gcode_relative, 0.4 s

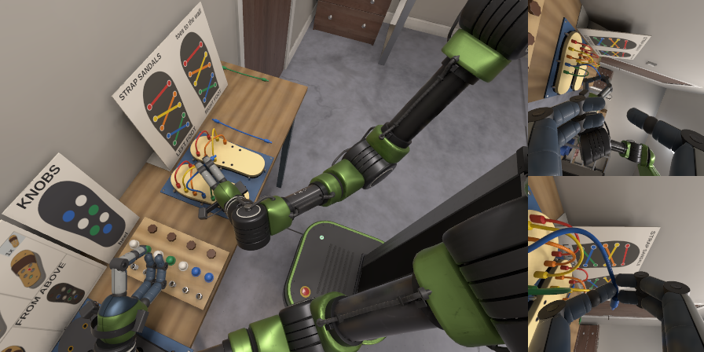R 570 65 981, 86 -51 4, 6 18 98, 0, tips 0 -8 130, 12 8 132, -12 9 130. L 539 312 1055, 21 -97 -9, 23 -4 97, 26, tips 0 22 129, 12 -21 131, -12 -21 131. Base. Camera 303 363 1586, 16 -46 -87, -93 -37 3

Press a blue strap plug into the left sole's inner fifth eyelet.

T1 G91 G1 X-7.8 Y-14.1 Z-26.3 A29.1 B-3.8 C-0.7 S0.0
T2 G91 G1 X0.0 Y0.0 Z0.0 A0.0 B0.0 C0.0 S26.3
